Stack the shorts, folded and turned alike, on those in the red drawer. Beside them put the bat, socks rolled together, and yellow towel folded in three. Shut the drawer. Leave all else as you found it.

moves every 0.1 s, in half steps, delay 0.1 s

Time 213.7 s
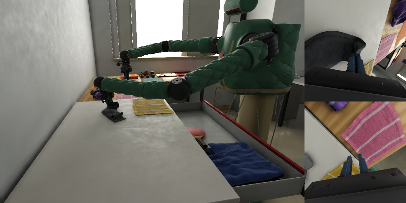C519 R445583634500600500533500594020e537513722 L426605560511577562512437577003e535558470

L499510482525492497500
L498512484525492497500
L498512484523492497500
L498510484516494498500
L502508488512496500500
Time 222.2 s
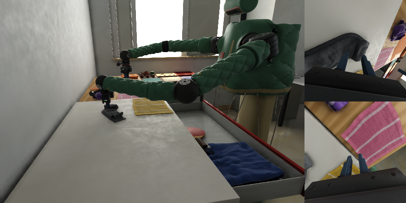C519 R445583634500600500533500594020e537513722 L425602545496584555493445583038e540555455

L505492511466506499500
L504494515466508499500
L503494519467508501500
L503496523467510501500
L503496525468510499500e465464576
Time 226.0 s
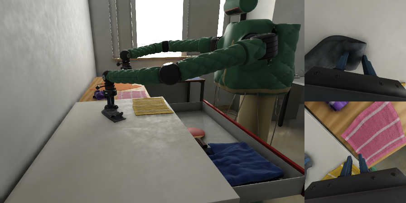C519 R445583634500600500533500594020e537513722 L424613562500600499523501597041e525540486

L502500498
hold
L502500498
hold
hold
L504500499
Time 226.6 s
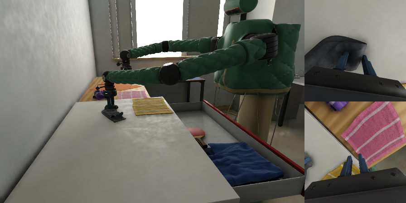C519 R445583634500600500533500594020e536513722 L424614562500600499523501597041e525541486

hold
L502500498
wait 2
L502500498502500500493
L503500496
L503500492502500500490
L501500492500500500493
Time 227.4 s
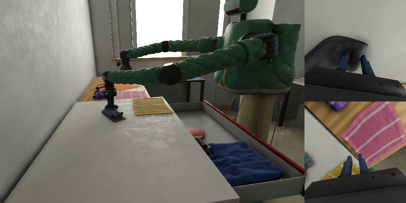C519 R445583634500600500533500594020e536513722 L424614562500600499523501597031e526541486

L501500492500500500490
L501500494
L501502492502500500490
L501500492
L503500492500500500496
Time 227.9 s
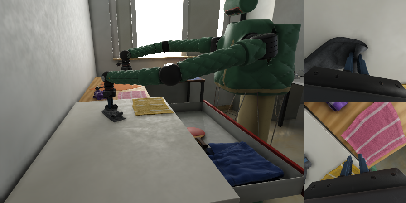C519 R445583634500600500533500594020e536513722 L424614560500600500523500597012e526541485

L503500492
L501502492500500500495
L501500490500500500495
L501500492
L501502494
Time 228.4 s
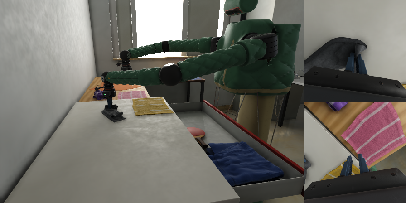C519 R445583634500600500533500594020e536513722 L423614558500600499523501597008e526541484

L503502496
hold
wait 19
L505496497502496498500
L505490497507490497500
L505484495512484498500
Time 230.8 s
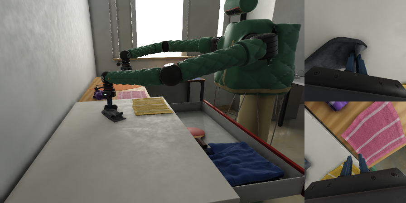C519 R445583634501600500533500594020e536513722 L423613558501600501521499598008e526541484

L505480493516482498500
L507478491518480499500
L507478493518480499500
L505480491518480499500
L505482493520482499500
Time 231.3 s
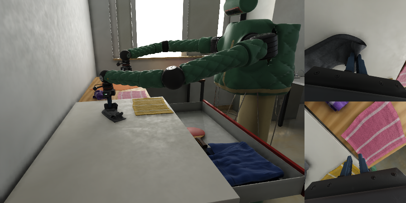C519 R445583634500600500533500594020e537513722 L424609556501599516504484599008e529543476

L505486491520482501500
L506486487520482501500
L506488487522484501500
L506486485524486503500e515526478
L506488485524486503500e518524476
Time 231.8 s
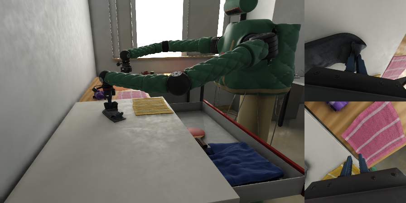C519 R445583634500600500533500594020e537513722 L425606554497594534490466594008e533549466

L506488485522486503500
L506490485521486505500
L506492485523484505500
L505492480523484505500
L507492481521486505500
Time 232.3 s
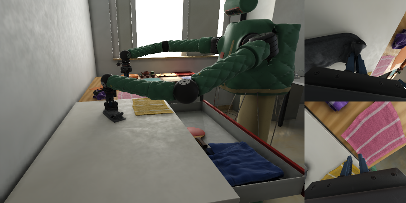C519 R445583634500600500533500594020e537513722 L426604550487585551480448583008e540555455

L507496479521486505500
L507502481523484505500
L507504479523484507500
L507508479521484507500
L507512479519484509500
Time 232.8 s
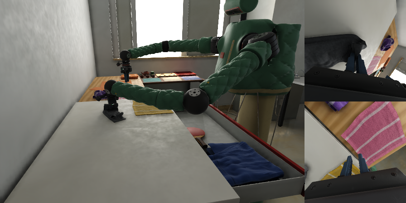C519 R445583634500600500533500594020e537513722 L427605544475573564473432568007e550565446

L507514481519486509500
L507514481517486509500
L505514480515486508500e525534496
L507512483513488508500e521528497
L506506489509492505500
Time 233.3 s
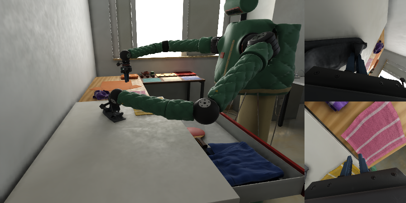C519 R445583634500600500533500594020e537513722 L428609539461561569470421553007e560574439

L503502494506496503500
hold
L502496498
hold
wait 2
L502496498502500500513
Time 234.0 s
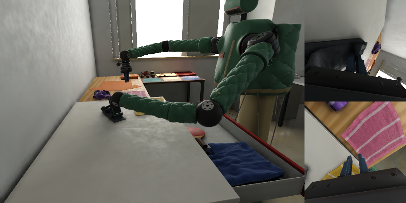C519 R445583634501600500533500594020e537513722 L429610538459558570471418550007e563577438

hold
hold
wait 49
L505498497
L510496489
L513496480
